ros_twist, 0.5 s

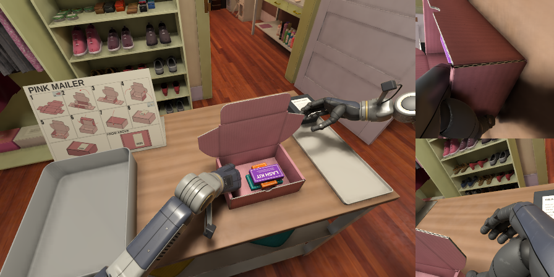R 560 -203 152, -5 85 -52, 100 6 0, 55, tips 15 12 124, 21 82 126, 4 82 126, -12 82 121, -27 84 110. L 477 105 19, 63 11 -77, -3 99 11, 3, tips 13 -37 124, 19 -55 124, 4 -55 123, -12 -53 121, -27 -56 109. Base. Camera 154 183 584, 68 -8 -73, -18 -98 -5

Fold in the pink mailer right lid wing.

right_twist: {linear: {x: 0.025, y: 0.075, z: -0.004}, angular: {x: 0.20, y: 0.02, z: 0.00}}
right_gripper: {position: 0.055}
right_thumb: {thumb_x: 0.000, thumb_y: 0.000, thumb_z: 0.000}
right_index: {index_x: 0.000, index_y: 0.000, index_z: 0.000}
right_middle: {middle_x: 0.000, middle_y: 0.000, middle_z: 0.000}
right_ring: {ring_x: 0.000, ring_y: 0.000, ring_z: 0.000}
right_little: {little_x: 0.000, little_y: 0.000, little_z: 0.000}
left_twist: {linear: {x: 0.001, y: 0.001, z: 0.000}, angular: {x: 0.00, y: 0.00, z: 0.00}}
left_gripper: {position: 0.000}
left_thumb: {thumb_x: 0.000, thumb_y: 0.000, thumb_z: 0.000}
left_index: {index_x: 0.000, index_y: 0.000, index_z: 0.000}
left_middle: {middle_x: 0.000, middle_y: 0.000, middle_z: 0.000}
left_ring: {ring_x: 0.000, ring_y: 0.000, ring_z: 0.000}
left_little: {little_x: 0.000, little_y: 0.000, little_z: 0.000}
cmd_vel: {linear: {x: 0.000, y: 0.000}, angular: {z: 0.000}}
